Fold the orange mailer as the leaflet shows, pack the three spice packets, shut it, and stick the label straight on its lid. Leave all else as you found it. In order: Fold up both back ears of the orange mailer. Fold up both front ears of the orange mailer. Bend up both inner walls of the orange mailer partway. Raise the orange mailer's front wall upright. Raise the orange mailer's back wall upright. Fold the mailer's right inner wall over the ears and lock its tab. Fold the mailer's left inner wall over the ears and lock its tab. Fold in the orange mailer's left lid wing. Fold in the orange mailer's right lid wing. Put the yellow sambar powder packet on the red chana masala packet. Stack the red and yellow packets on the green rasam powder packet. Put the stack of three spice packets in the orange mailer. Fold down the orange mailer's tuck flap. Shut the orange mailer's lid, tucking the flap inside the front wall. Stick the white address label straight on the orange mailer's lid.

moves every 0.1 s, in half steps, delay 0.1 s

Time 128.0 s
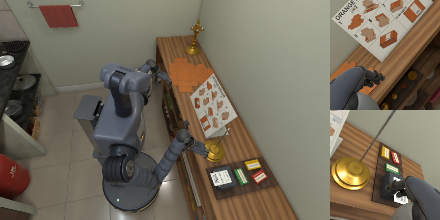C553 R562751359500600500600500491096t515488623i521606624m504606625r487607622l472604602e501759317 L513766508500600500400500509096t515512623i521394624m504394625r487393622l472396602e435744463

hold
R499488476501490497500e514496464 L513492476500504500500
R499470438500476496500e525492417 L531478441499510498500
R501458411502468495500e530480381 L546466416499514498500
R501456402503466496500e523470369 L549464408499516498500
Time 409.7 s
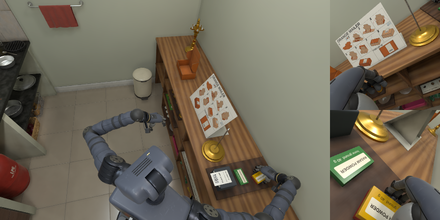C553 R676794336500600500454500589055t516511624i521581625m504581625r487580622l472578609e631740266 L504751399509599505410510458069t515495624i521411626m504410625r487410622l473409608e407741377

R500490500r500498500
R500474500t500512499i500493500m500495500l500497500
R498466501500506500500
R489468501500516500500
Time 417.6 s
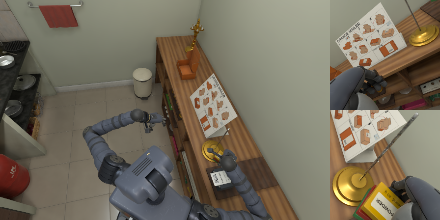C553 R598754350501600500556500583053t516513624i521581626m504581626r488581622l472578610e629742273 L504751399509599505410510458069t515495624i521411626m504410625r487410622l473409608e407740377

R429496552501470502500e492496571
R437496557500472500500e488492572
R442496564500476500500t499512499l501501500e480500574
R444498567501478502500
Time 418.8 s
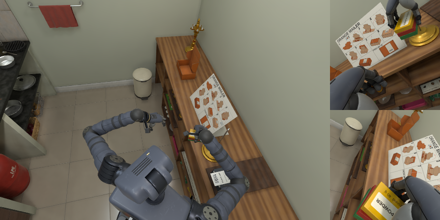C553 R565753386501600500511500599053t515513624i521581626m504581625r488581622l473580610e614742312 L504751399509599505410510458069t515495624i521411626m504410625r487410622l473409608e407740377

R500498500501500502500
hold
hold
B500500501
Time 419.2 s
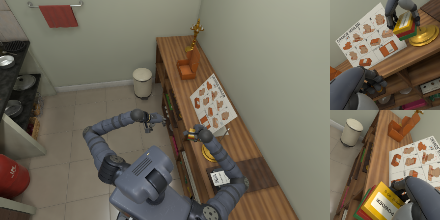C553 R565753386500600500511500599053t515513624i521581626m504581625r488581622l473580610e614742312 L504751399509599505410510458069t515495624i521411626m504410625r487410622l473409608e406740377

B500500508
B500500520
B500500536
R496498500 L496500500 B500500549
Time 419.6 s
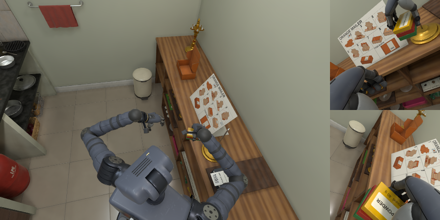C553 R559753390500600500506500600053t515513624i521581626m504581625r488581622l473580610e612742318 L498751399509599505412510453069t515495624i521411626m504410625r487410622l473409608e401740372

B500500560
R496498500 B500500567
B500500571
L497500499 B500500573
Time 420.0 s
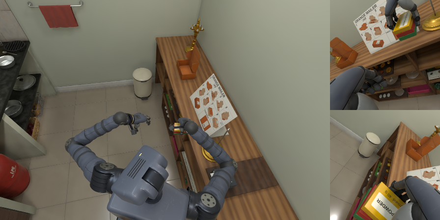C553 R535753400500600500486500599053t515513624i521581626m504581625r488581622l473580610e601742340 L473751397508599507423510437069t515495624i521411626m504410625r487410622l473409608e384740351

B500500572
B500500567
L502498499 B500500558
B500500548
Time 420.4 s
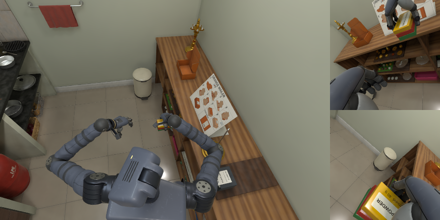C553 R506753405500600500465500594053t515513624i521581626m504581625r488581622l473580610e586742360 L447751389506599508439510421069t515495624i521411626m504410625r487410622l473409608e371740327

Rt501512499l500501500 B500500536
R504500500 L503500501 B500500521
B501500507
B505500501
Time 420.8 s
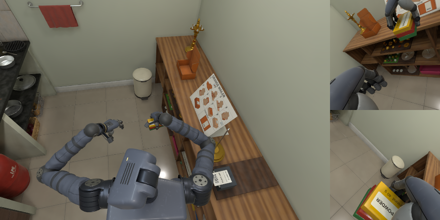C553 R499753406500600500460500592053t515513624i521581626m504581625r488581622l473581610e579742366 L441751386506599509444511418069t515495624i521411626m504410625r487410622l473409608e367740318

Rl500501500 L503500501 B512500501
R501500502 B519500503
L500502504 B527500505
B534500507
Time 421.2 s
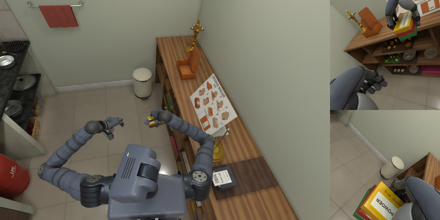C553 R498753413500600500459500591053t515513624i521581626m504581625r488581622l473582610e578742375 L440750393506599509444510418069t515495624i521411626m504410625r487410622l473409608e367740325

B541500509
B547501510
B552501511
B557501510
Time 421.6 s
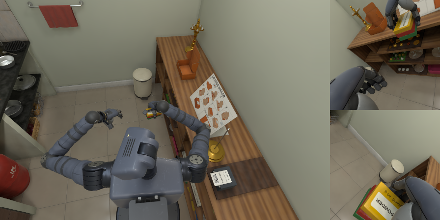C553 R493753433500600500456500590053t516513624i521581626m504581625r488581622l473582610e574742397 L435750411505599509447510416069t515495624i521411626m504410625r487410622l473409608e364740341

B562501510
B566501512
B568501513
B570501513
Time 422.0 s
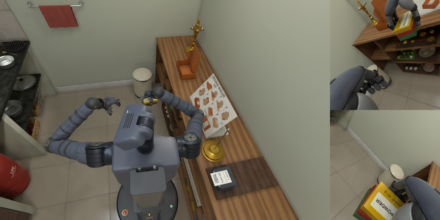C553 R485753461500600500453500588053t516513624i521581626m504581625r488581622l473582610e567742427 L427750437505599509450510414069t515495624i521411626m504410625r487410622l473409608e359740364

B572501514
B573501514
B572501514
B571501513
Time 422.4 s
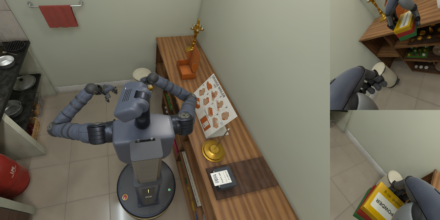C553 R474753492500600500449500586053t516513624i521581626m504581625r488581622l473582610e558742462 L418751465505599509453510412069t515495624i521411626m504410625r487410622l473409608e353740389

B569501513
B566501513
B563501512
B559501511
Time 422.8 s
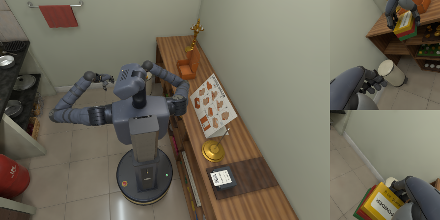C553 R463753519500600500446500584053t516513624i521581626m504581625r488581622l473582610e548742493 L408751491504599509457510410069t515495624i521411626m504410625r487410622l473409608e346740412

B555500510
B549500509
B543500509
B536500508
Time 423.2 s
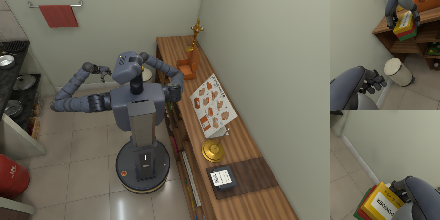C553 R454753540500600500444500583053t516513624i521581626m504581625r488581622l473582610e540742516 L400751510504599509460510409069t515495624i521411626m504410625r487410622l473409608e341740430

B530500506
B523500505
B515500504
Rt499511499l500501500 B507500502
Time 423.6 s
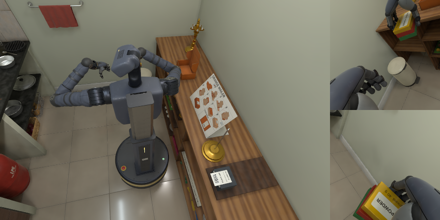C553 R450753550500600500442500582053t516513624i521581626m504581625r488581622l473582610e536742527 L396751520504599509461510409069t515495624i521411626m504410625r487410622l473409608e338740438

hold
hold
hold
hold
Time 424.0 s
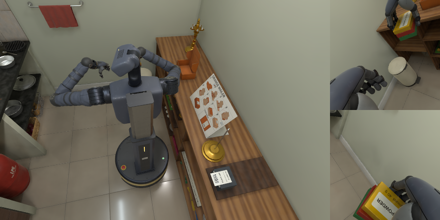C553 R450753550500600500442500582053t515513624i521581626m504581625r488581622l473583610e536742527 L396750519504599510461510409069t515495624i521411626m504410625r487410622l473409608e338740438

R504500503500502500500
R527500509500512500500
R551502518500526500500
R565506524500532500500
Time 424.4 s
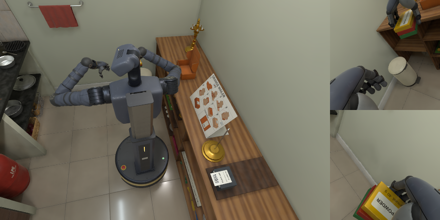C553 R455753552500600500450500587053t515513624i521581626m504581625r488581622l473583610e539742526 L396751519504599510461510409069t515495624i521411626m504410625r487410622l473409608e338740438

R568506527500534500500
R571506528500536500500
R571506528500536500500
R571504528500536500500
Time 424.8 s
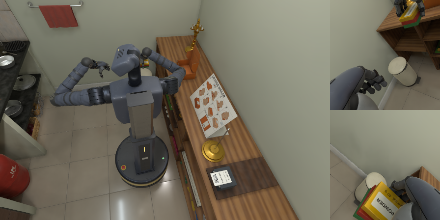C553 R470755558499600500475500597053t515513624i521581626m504581625r488581622l473583610e548743523 L396751519504599510461510409069t515495624i521411626m504410625r487410622l473409608e338740438

R573506527499538498500
R573506527499538498500
R571506528499536498500e538492486
R571506528502536499500
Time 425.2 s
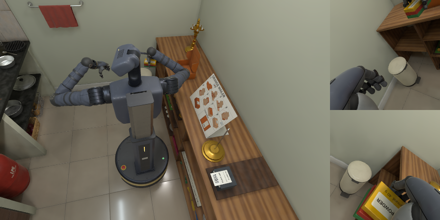C553 R486756564499600500502500600053t515513624i521581626m504581625r488581622l473583610e556743520 L396751519504599510461510409069t515495624i521411626m504410625r487410622l473409608e338740438

R574506529502536499500
R574506529500536500500
R571506528499538498500
R571506528499538498500
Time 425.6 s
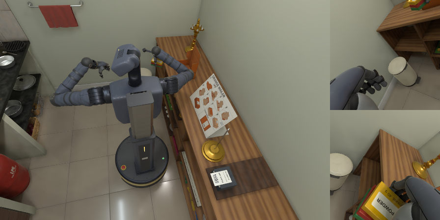C553 R502758570500600500530500595053t515513624i521581626m504581625r488581622l473583610e563742516 L396750519504599510461510409069t515495624i521411626m504410625r487410622l473409608e338740438

R571504528500536500500
R574504529500536500500
R573506527500536500500
R573506527499536498500t501512499l500501500e518490491
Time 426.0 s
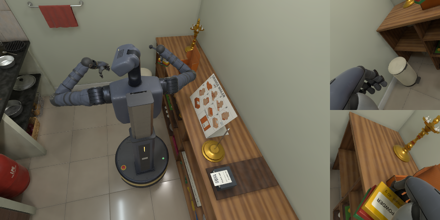C553 R518759576499600500555501584053t515513624i521581626m504581625r488581622l473583610e567741514 L396750519504599510461510409069t515495624i521411626m504410625r487410622l473409608e338740438

R571506528501536497500e515488495
R571504528502538499500
R571506528500538500500
R572506530500536500500
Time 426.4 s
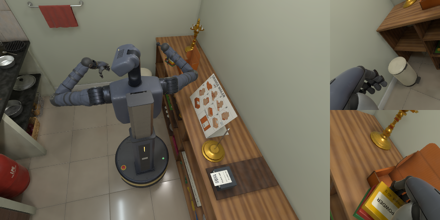C553 R533761583499600500576501565053t516513624i521581626m504581625r488581622l473584610e569739513 L396751519504599510461510409069t515495624i521411626m504410625r487410622l473409608e338740438

R571506528500536500500
R571504528502536499500
R571504528501536497500
R568504527499536498500
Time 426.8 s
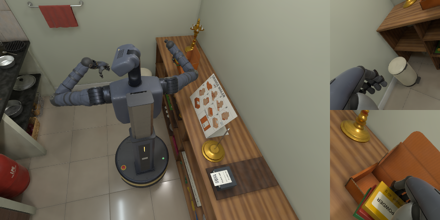C553 R549762589500600500590500543053t516513624i521581626m504581625r488581622l473584610e569738514 L396750519504599510461510409069t515495624i521411626m504410625r487410622l473409608e338740438

R562504523500532500500
R537504513502518499500
R513500505502506499500
hold
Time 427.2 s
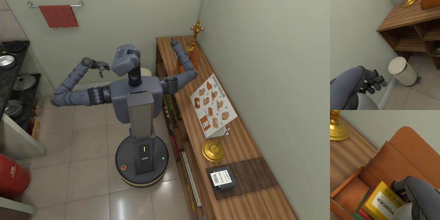C553 R558763592500600500596500528053t516513624i521581626m504581625r488581622l473584610e568738515 L396751519504599509461510409069t515495624i521411626m504410625r487410622l473409608e338740438

hold
R512510503e509496496
R529524504e515496490
R543536506
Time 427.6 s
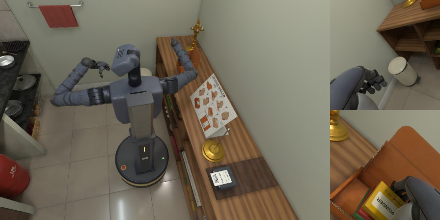C553 R561766593500600500596500528053t516513624i521581626m504581625r488581622l473584610e569737514 L396751519504599509461510409069t515495624i521411626m504410625r487410622l473409608e338740438

R546544507
R538554504
R524558504
R512564501
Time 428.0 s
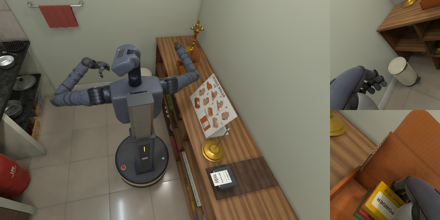C553 R569777594500600500596500529053t516513624i521581626m504581625r488581622l473584610e572740511 L396751519504599510461510409069t515495624i521411626m504410625r487410622l473409608e338740438

R504566500
R500566500
R500562500t499511499i499494499l500501500
R499552498
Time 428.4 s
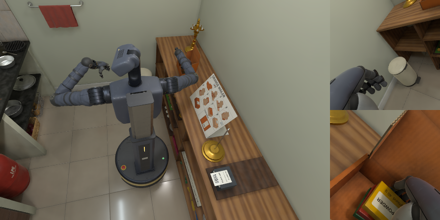C553 R569792594500600500596500529053t516513624i521581626m504581625r488581622l473584610e570745509 L396751519504599510461510409069t515495624i521411626m504410625r487410622l473409608e338740438

R499538498
R500518500
R500504500
hold
